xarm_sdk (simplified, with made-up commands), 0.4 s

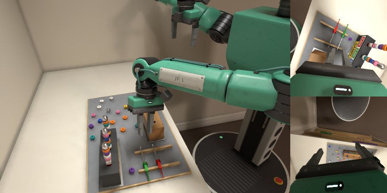R 332 -248 300, 1 1 -100, 0 100 1, 110. L 661 -40 112, 23 25 -94, 97 -10 21, 23. Camera 906 373 587, -42 -70 -57, -84 54 -3
right.set_servo_cartesian([331.7, -248.0, 300.5, 179.7, 0.3, 180.0])
right.set_gripper_position(850)
left.set_servo_cartesian([661.1, -40.2, 111.9, 167.3, -15.4, 87.7])
left.set_gripper_position(182)

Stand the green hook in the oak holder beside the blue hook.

right.set_servo_cartesian([331.6, -248.0, 300.4, 179.7, 0.3, 180.0])
left.set_servo_cartesian([691.9, -5.0, 66.2, 179.7, -31.5, 70.6])
